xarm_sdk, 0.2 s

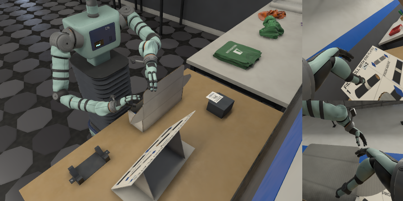R 543 -151 980, 62 75 -24, 45 -9 89, 81, tips 12 -23 96, 18 101 97, 4 102 98. L 655 -164 1148, 41 -40 -82, -70 44 -57, 65, tips 13 0 105, 18 -78 106, 3 -78 105. Base. Camera 1113 -639 1705, -50 52 -69, 73 69 -1
right.set_servo_cartesian([542.8, -150.9, 980.0, 104.9, -23.0, 134.5])
right.set_gripper_position(850)
right.move_thumb(12.4, -22.5, 96.5)
right.move_index(17.7, 101.5, 96.6)
right.move_middle(3.6, 101.7, 97.8)
left.set_servo_cartesian([654.5, -163.6, 1148.4, -145.3, -5.6, -126.2])
left.set_gripper_position(688)
left.move_thumb(12.8, -0.2, 104.6)
left.move_index(17.7, -78.3, 105.6)
left.move_middle(3.3, -77.9, 105.2)
base.move(0.0, 0.0, 0.0)

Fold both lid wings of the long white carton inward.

right.set_servo_cartesian([543.5, -150.6, 980.4, 104.8, -22.6, 134.6])
right.move_thumb(12.4, -22.7, 96.4)
right.move_middle(3.7, 101.9, 97.5)
left.set_servo_cartesian([654.5, -161.7, 1148.6, -145.2, -5.6, -126.3])
left.set_gripper_position(687)
left.move_thumb(12.8, -0.9, 104.5)
left.move_index(17.7, -78.5, 105.5)
left.move_middle(3.2, -77.9, 105.3)
